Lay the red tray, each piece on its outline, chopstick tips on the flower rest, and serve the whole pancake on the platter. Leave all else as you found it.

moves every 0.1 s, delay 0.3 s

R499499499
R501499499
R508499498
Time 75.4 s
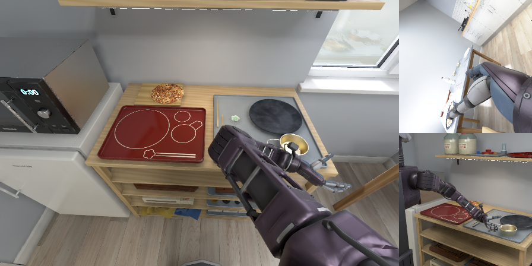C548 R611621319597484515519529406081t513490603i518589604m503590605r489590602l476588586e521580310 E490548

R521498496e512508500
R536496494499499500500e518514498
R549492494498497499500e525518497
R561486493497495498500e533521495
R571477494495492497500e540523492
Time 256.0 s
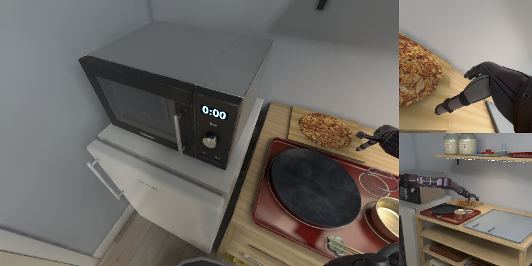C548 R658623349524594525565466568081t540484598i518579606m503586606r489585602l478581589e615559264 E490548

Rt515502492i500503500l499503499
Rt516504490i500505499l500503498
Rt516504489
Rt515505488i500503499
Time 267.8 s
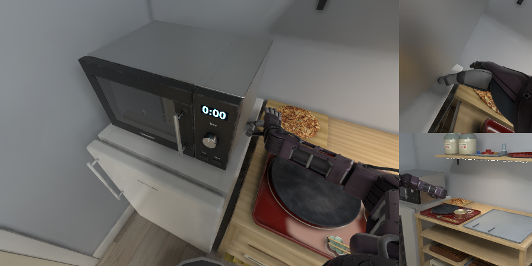C548 R565628375493585552540455580081t561520595i520609592m503618596r486617586l467605570e599585281 E490548

Rt498499501
Rt498501501l500499501
hold
hold
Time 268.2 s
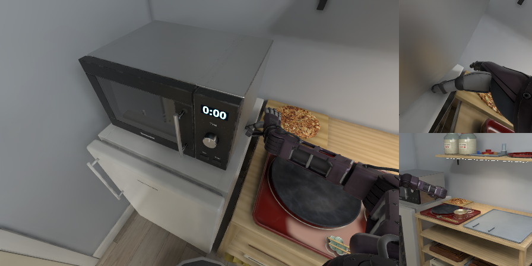C548 R565628375493585552539455580081t560504596i520609592m503618596r486617586l467604570e599585281 E490548

hold
R503489497499500497500
R507480494498499495500
R506483495
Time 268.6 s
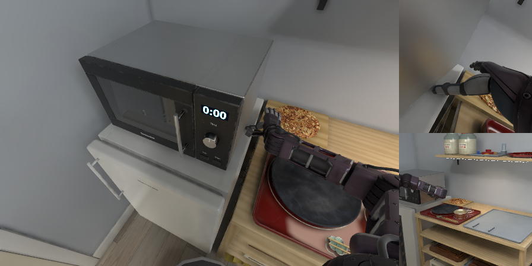C548 R565628375493585552539455580081t558505596i520609592m503618596r486617586l467604571e599585281 E490548

hold
hold
hold
Rt476481504
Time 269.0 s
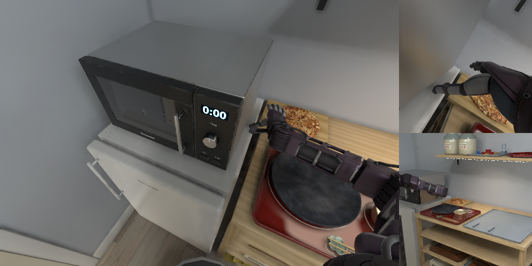C548 R567622373496586550537455581081t558505596i520609592m503618596r486617586l467604571e602581280 E490548

Rt472493507
Rt472504508
Rt474526506
Rt479529503
Rt485523501
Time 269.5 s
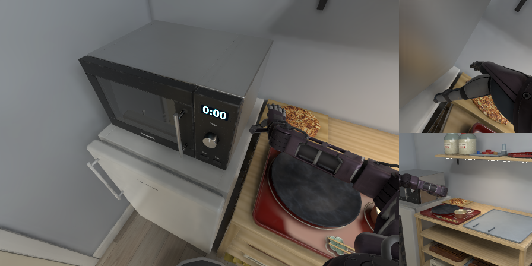C548 R567622373496586550537455581081t541494601i520609592m503618596r486617586l467604571e602581280 E490548

Rt494514499
hold
Rt500502500
Rt500499500
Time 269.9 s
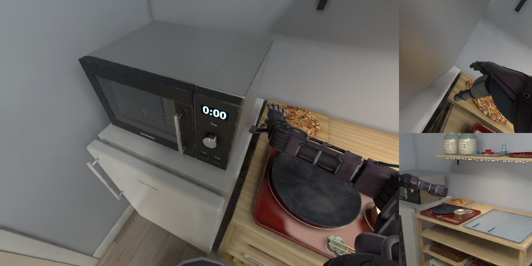C548 R567622373496586550537455581079t513522607i520609592m503618596r486617586l467604571e602581280 E490548

Rt499497500
hold
hold
R497510502500500499500
R494520504
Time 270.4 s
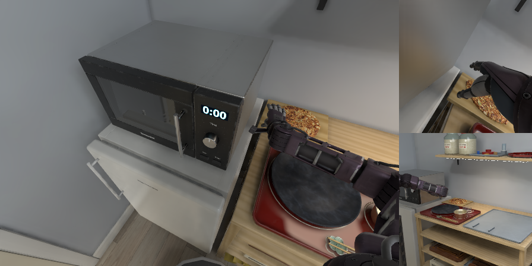C548 R567622373496586550537455581074t512527606i520609592m503618596r486617586l467604571e602581280 E490548

R494525505500500499500
R495523504500501499500e490511505
R497522502500501498500
R499520501
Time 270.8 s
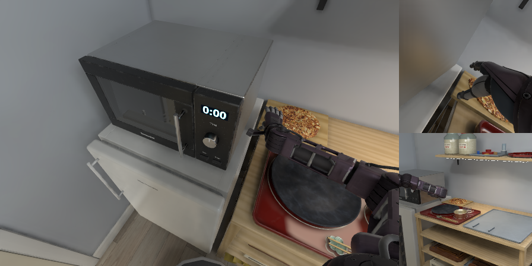C548 R565628374497587550536454581076t511525606i520609592m503618596r486617586l467604571e600583281 E490548

R499519500
R499516500501500499500
R499510500
hold
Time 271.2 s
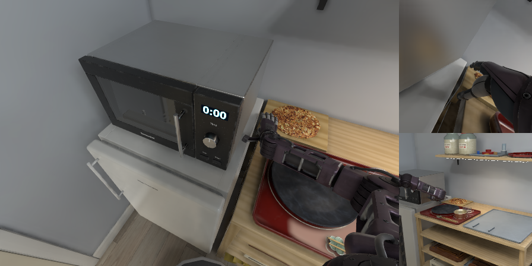C548 R565637376499587550536454581076t511525606i520609592m503618596r486617586l467604571e596588283 E490548

Rt499486501
Rt499484501
Rt499483500
Rt501507499
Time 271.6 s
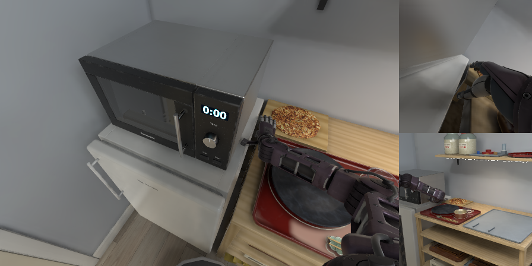C548 R565641376500586551536453581076t511525606i520609592m503618596r486617586l467604571e594591283 E490548

Rt502521498
Rt502528496
Rt505526495
Rt503515496
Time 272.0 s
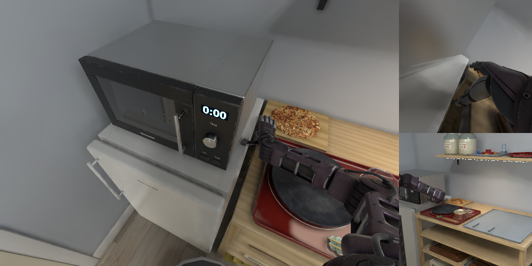C548 R565641376500586551536453581081t511515607i520609592m503618596r486617586l467604571e594591283 E490548

Rt501506498
R499500499t499500499
Rt499498500
hold
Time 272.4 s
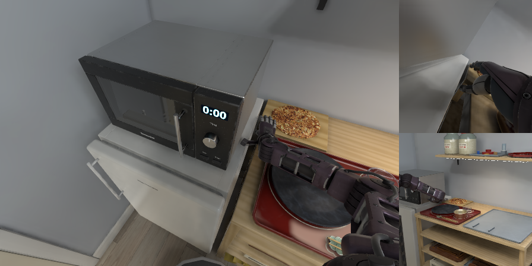C548 R565641376500586551536453581058t515543602i520609592m503618596r486617586l467604571e594591283 E490548

Rt501501498
hold
Rt501503498
Rt502503498
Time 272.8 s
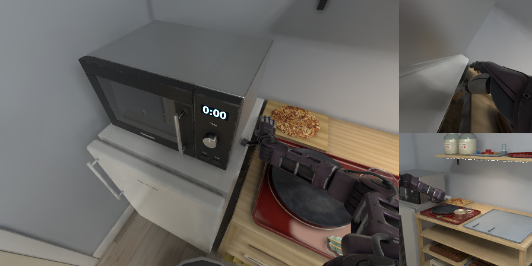C548 R565641376500586551536453581060t514541602i520609592m503618596r486617586l467604571e594591283 E490548

Rt501498501i500499501
R501502500t501498501
R503505500499500500500
R504504503t501497501i500501500
R504502506
R504500508t501498501
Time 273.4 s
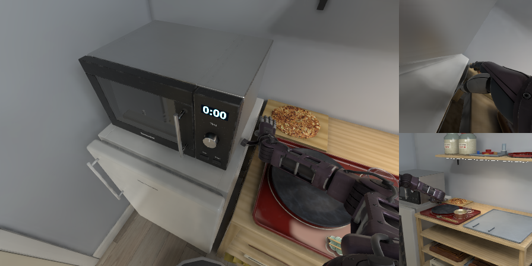C548 R565642376499586550536453581058t516543601i520609593m503618596r486617586l467604571e594591283 E490548

R504499508
R502499505
Rt501500500
R499496500501501499500
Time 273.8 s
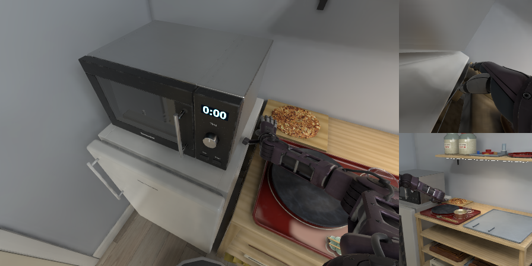C548 R567643378499587550536454581061t517540602i520610593m503618596r486617586l467604571e593591283 E490548

R499492500503501499500t501499500
R499491500504500499500t500496501i500501499
R500490499503500499500t500492502
R500488499503500498500t500492502
